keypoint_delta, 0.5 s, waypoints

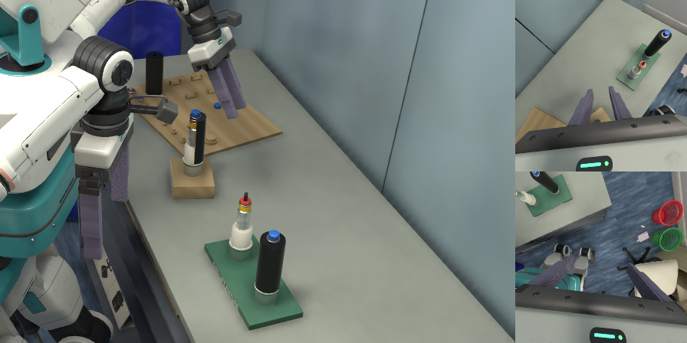R -156 712 883, 0 100 0, -12 0 -99, 128. L 31 825 1449, 43 89 -17, -36 -1 -93, 38. Base. Camera 1864, 5 56 82, 100 -10 0

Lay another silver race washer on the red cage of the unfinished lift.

R500500500500501500500500500 L466545670497501497501501505 B500500500
